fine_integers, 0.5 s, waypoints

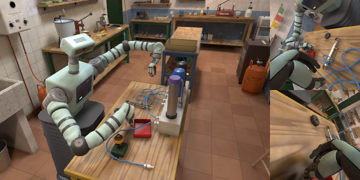R 459 -53 889, 22 10 -97, -42 91 0, 22, tips 13 22 105, 20 57 105, 5 57 105. L 510 327 1061, 19 -7 -98, 35 94 0, 22, tips 13 -22 104, 20 -57 105, 5 -57 105. Base. Camera 772 -902 1662, -27 82 -50, 95 31 -2
45865,-5278,88896,-6314,28360,767,2229,1265,2197,10474,2035,5667,10522,508,5705,10510,50973,32708,106122,5216,28896,-585,2203,1263,-2207,10426,2005,-5686,10485,542,-5653,10494,0,0,0

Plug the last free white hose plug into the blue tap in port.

48358,-10026,95227,-5037,28978,517,2215,1287,2142,10425,2020,5720,10529,504,5690,10506,50954,32704,106144,5219,28894,-573,2177,1284,-2149,10429,2006,-5669,10482,542,-5722,10500,8,-1,-1
